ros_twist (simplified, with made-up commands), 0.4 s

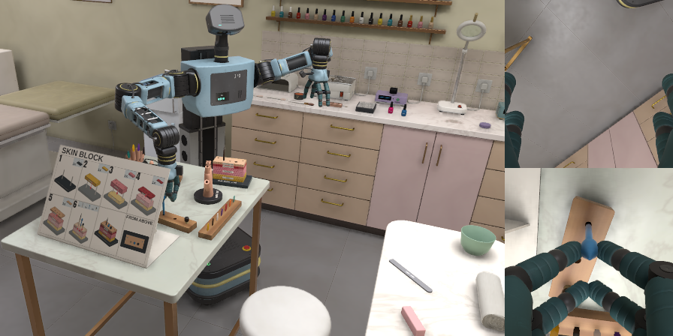R 470 -500 95, 0 0 -100, -66 75 0, 8, tips 19 -12 131, 19 13 131, -19 6 128, -19 -6 128. L 424 236 329, 0 0 -100, -97 26 0, 112, tips 19 66 131, 19 -66 131, -19 -66 131, -19 66 131. Base. Camera 1664 -1105 809, -71 57 -41, 62 79 4

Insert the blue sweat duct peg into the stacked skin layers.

right_twist: {linear: {x: 0.036, y: 0.160, z: 0.063}, angular: {x: 0.00, y: 0.00, z: -0.01}}
right_gripper: {position: 0.000}
right_thumb: {thumb_x: 0.000, thumb_y: 0.000, thumb_z: 0.000}
right_index: {index_x: 0.000, index_y: 0.000, index_z: 0.000}
right_middle: {middle_x: 0.000, middle_y: 0.000, middle_z: 0.000}
right_ring: {ring_x: 0.000, ring_y: 0.000, ring_z: 0.000}
left_twist: {linear: {x: 0.000, y: 0.000, z: 0.000}, angular: {x: 0.00, y: 0.00, z: 0.00}}
left_gripper: {position: 0.112}
left_thumb: {thumb_x: 0.000, thumb_y: 0.000, thumb_z: 0.000}
left_index: {index_x: 0.000, index_y: 0.000, index_z: 0.000}
left_middle: {middle_x: 0.000, middle_y: 0.000, middle_z: 0.000}
left_ring: {ring_x: 0.000, ring_y: 0.000, ring_z: 0.000}
cmd_vel: {linear: {x: 0.000, y: 0.000}, angular: {z: 0.000}}
